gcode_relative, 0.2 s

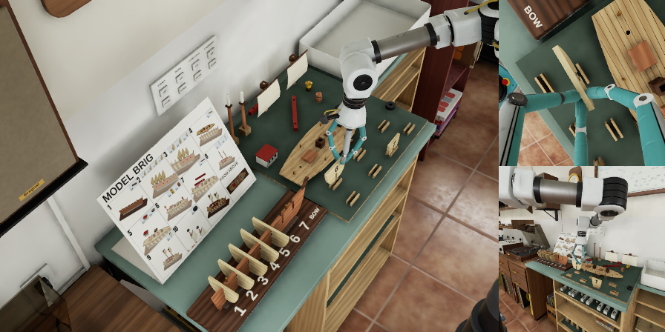R 451 -353 921, 4 11 -99, 17 -98 -10, 3, tips 0 -7 198, 11 6 200, -4 1 198. Base. Camera 291 669 2112, 26 -59 -76, -94 -34 -6

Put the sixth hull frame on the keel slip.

G91 G1 X8.2 Y20.8 Z37.0 A-0.1 B-0.6 C-9.0 S2.3
